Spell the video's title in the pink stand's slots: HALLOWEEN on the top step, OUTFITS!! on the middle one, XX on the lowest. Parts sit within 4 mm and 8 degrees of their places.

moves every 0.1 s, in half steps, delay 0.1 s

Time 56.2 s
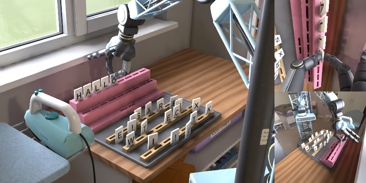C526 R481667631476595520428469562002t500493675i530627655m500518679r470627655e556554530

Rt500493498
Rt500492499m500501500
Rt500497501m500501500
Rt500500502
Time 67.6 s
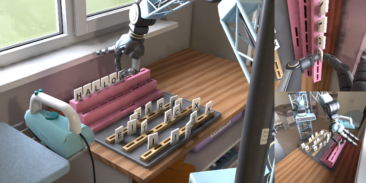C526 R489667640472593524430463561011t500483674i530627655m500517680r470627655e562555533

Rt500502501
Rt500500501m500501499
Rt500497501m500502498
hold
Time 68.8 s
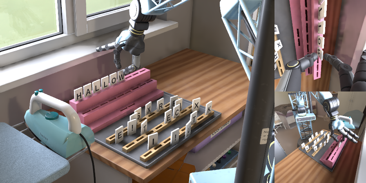C526 R489662636472593524430463561017t500480676i530627655m500520678r470627655e563552531

R499500399497498497500
R501516393496498495500
R501520393496496495500
R501524393496496495500
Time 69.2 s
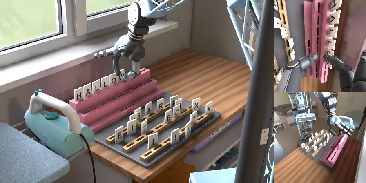C526 R489662616473594523428465560017t500480676i530627655m500520678r470627655e564541519

R499528394494496496500
R500530396494496496500
R500532396495496493500
R501534398495498493500
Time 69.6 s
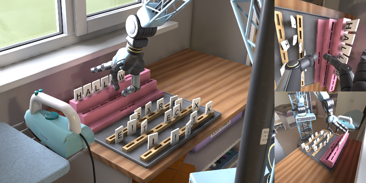C526 R489668594475595520426468559017t500480676i530627655m500520678r470627655e564534510

R498534397496498495500
R500536402497498497500
R502536410
R501534424
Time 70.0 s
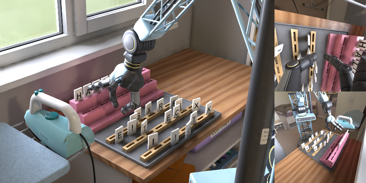C526 R488675573478596518424471559017t500480676i530627655m500520678r470627655e562530501

R501532441
R500524463
R500518478
hold
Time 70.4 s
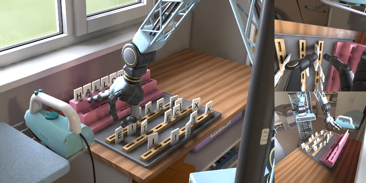C526 R488681562478596517424472559017t500480676i530627655m500520678r470627655e560529497

R501504497
hold
hold
hold
R500510500
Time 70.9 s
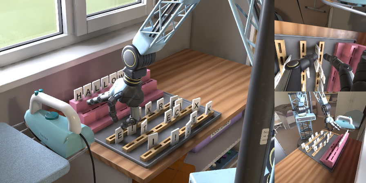C526 R489682562478596517424472559017t500480676i530627655m500520678r470627655e559529498

R500522500
R500530500
R499530498
R499524498
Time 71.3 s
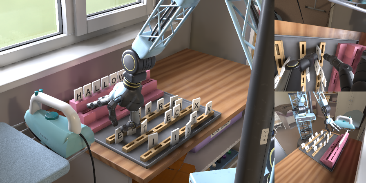C526 R488687562478596517424472559017t500480676i530627655m500520678r470627655e557531499

R502516499
R502508499
hold
hold
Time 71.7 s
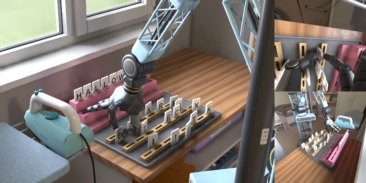C526 R489690562478596517424472559017t500480676i530627655m500520678r470627655e556532501

hold
Rt500512498m500492499
hold
Rm500492499
Rt500506499m500492499
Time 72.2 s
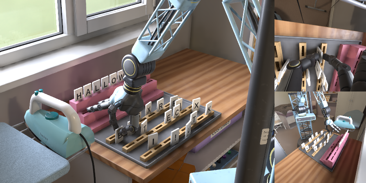C526 R488690562478596517424472559005t500487675i530627655m500515678r470627655e556532501

Rt500508498
Rt500510497m500491498
Rt500512496
Rt500512495
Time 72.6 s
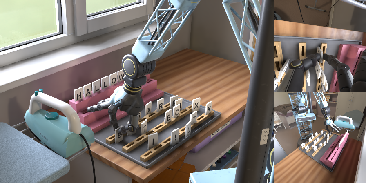C526 R488690562478596517424472559002t500490675i530627655m500515679r470627655e556532501

Rt500512494
hold
hold
R501484502498500501500
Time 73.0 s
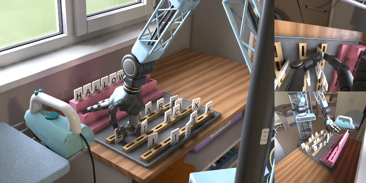C526 R488690562478596517424472559001t500492675i530627655m500517680r470627655e556532501

R502468506
R507450521
R511444541
R517446571501500502500e529494507
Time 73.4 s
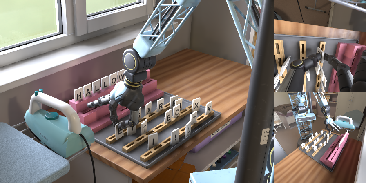C526 R489684563477596517424472559001t500492674i530627655m500517680r470627655e559530500

R523456590502502504500
R524462598503502507500
R527466601504502509500
R527468601505502511500
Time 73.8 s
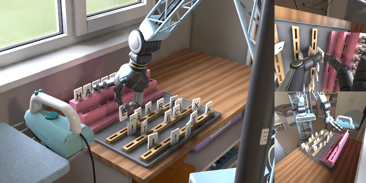C526 R493674580475595518425470559001t500492674i530627655m500517680r470627655e566530504

R523470603505502513500
R521472602505502513500
R522474604505502513500
R518476605505504513500
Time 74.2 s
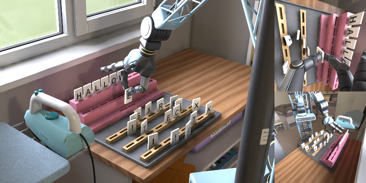C526 R498668601468592521429462559001t500492674i530627655m500517680r470627655e574533513

R515478604505504513500
R513480605505502511500
R512482606506502508500
R505486604505502507500
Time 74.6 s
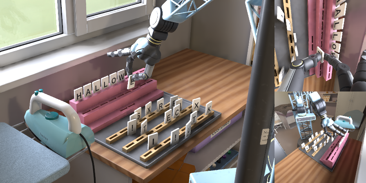C526 R501663622462589524433455559001t500492674i530627655m500517680r470627655e580540524

R498492594
R490500580502500504500
R485506563
R484508539
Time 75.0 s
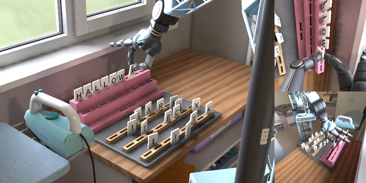C526 R501661642459588525435452559001t500492674i530627655m500517680r470627655e581550535

R486510519
R493506505
hold
hold
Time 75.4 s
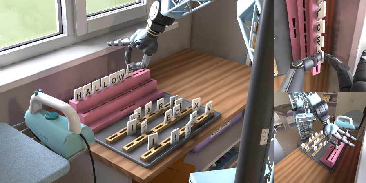C526 R498663648459587526435452559001t500492674i530627655m500517680r470627655e579555539

hold
R500500500
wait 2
R500500500502500499500
R500502500503500501500
R500506500503500503500
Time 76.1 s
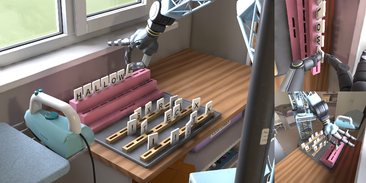C526 R498663648459587526435451558001t500492674i530627655m500517680r470627655e579555538

R503510501
R501510502
R500508504
R499508503498500496500
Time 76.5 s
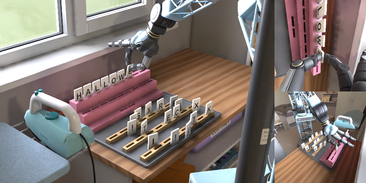C526 R498665648457586528436450558001t500492674i530627655m500517680r470627655e580555539

R496508502498502490500
R489508500498502486500
R487506501497502482500
R490506502496500480500
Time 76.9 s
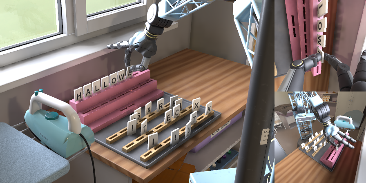C526 R497666648462589527433454559001t500492674i530627655m500517680r470627655e575556539

R492504501496500486500
hold
hold
R503500501501500497500
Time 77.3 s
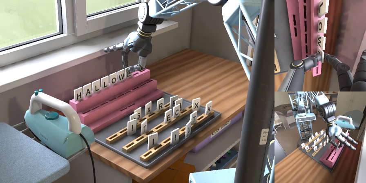C526 R496667649471592525430462560001t500493674i530627655m500517680r470627655e567559538

R500500500
R500500500500500500500
hold
Rt500494501m500500499
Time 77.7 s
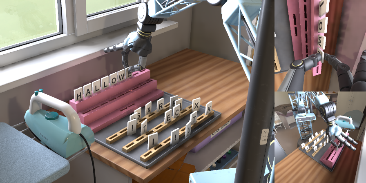C526 R496667649472593525429462560001t500493674i530627655m500517680r470627655e567559538

Rt500490500m500504500
Rt500491499m500505500
Rt500490499
Rt500493501m500501499
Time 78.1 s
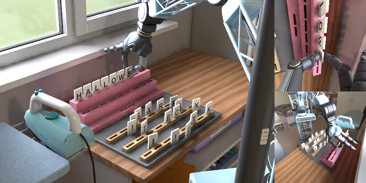C526 R496668649471592525430462560011t500486674i530627655m500520680r470627655e567559538

Rt500496502
Rm500499498
hold
hold
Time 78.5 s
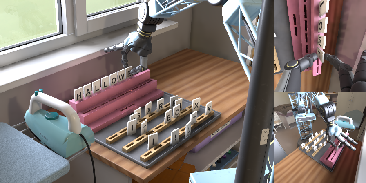C526 R496668649471592525430462560018t500479675i530627655m500521679r470627655e567559538

hold
R500484500
R503470497
R516460476
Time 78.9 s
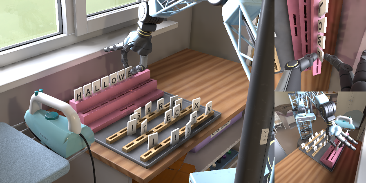C526 R496666649471592525430462560018t500479676i530627655m500521678r470627655e567558538

R534464451
R551480429497500499500
R559502417497500497500
R561520412493500494500
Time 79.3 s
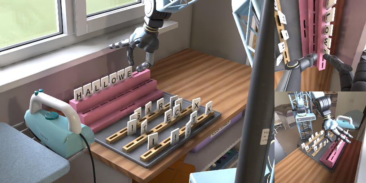C526 R504660638472593525430462560018t500479676i530627655m500521678r470627655e572548531

R563526411493500494500
R561528412493500494500
R561532412493500494500
R561536414492500492500
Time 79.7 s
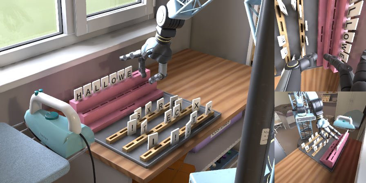C526 R516666620475594522428467561018t500479676i530627655m500521678r470627655e578538521

R560538416493500494500
R557540420496500495500
R553540424497500497500
R542536435497500497500
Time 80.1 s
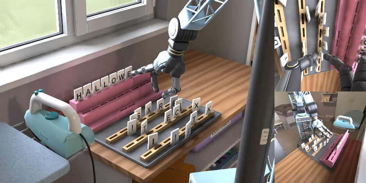C526 R529674603478596519427471562018t500479676i530627655m500521678r470627655e583532514

R534532451
R522526469
R512520482
R504512494
